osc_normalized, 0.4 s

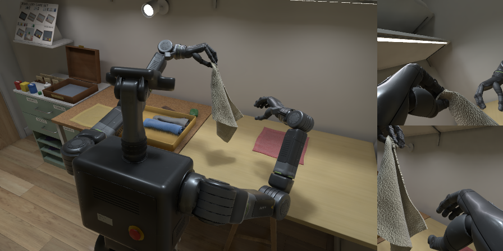R 623 -221 1048, 27 70 -66, 78 23 57, 45, tips 15 17 124, 21 77 125, 4 77 125, -13 78 122, -27 79 109. L 650 -4 1221, 11 -77 -63, -20 61 -77, 0, tips 16 -37 125, 21 -51 126, 4 -48 124, -12 -47 122, -28 -49 109. Base. Camera -392 -356 1602, 77 35 -54, 41 -91 -1

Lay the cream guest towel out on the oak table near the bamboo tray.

[-0.039, -0.079, 0.020, 0.055, 0.012, 0.037, 0.05, 0.000, 0.000, 0.000, 0.000, 0.000, 0.000, 0.000, 0.000, 0.000, 0.000, 0.000, 0.000, 0.000, 0.000, 0.000, 0.000, -0.002, 0.000, 0.000, 0.000, 0.000, 1.00, 0.000, 0.000, 0.000, 0.000, 0.000, 0.000, 0.000, 0.000, 0.000, 0.000, 0.000, 0.000, 0.000, 0.000, 0.000, 0.000, 0.000, 0.000]
